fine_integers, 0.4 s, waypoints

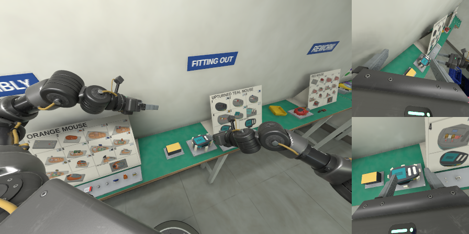R 591 -27 146, 57 48 -67, 65 -76 1, 72. L 503 309 321, 77 -37 -52, -31 -93 21, 110. Base. Camera 129 29 642, 70 26 -66, 35 -94 0
59058,-2673,14641,-24771,-9216,-11087,7171,50260,30948,32089,24644,-2463,13122,11000,0,0,0

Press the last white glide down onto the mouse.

53851,-3953,17281,-24829,-9204,-10985,10991,50271,30974,32073,24650,-2459,13124,11000,-15,0,-1
